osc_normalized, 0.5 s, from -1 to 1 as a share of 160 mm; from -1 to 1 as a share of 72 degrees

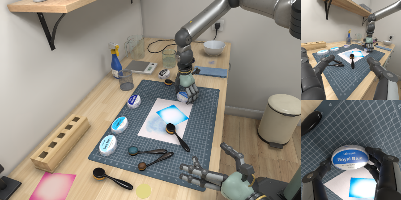R 268 -580 762, -6 -1 -100, -22 98 0, 91, tips 0 -57 144, 23 44 146, 0 52 146, -23 39 147. L 469 -149 902, 0 -100 0, -100 0 0, 84, tips 0 51 145, 23 -103 129, 0 -50 147, -23 -102 129. Camera 758 122 1393, -31 -73 -61, -90 43 -7

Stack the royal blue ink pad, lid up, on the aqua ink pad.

[0.024, 0.001, 0.263, 0.000, 0.000, 0.000, -0.21, 0.000, 0.000, 0.000, 0.000, 0.000, 0.000, 0.000, 0.000, 0.000, 0.000, 0.000, 0.000, 0.001, -0.002, -0.001, 0.000, 0.000, 0.000, -0.34, 0.000, 0.000, 0.000, 0.000, 0.000, 0.000, 0.000, 0.000, 0.000, 0.000, 0.000, 0.000]
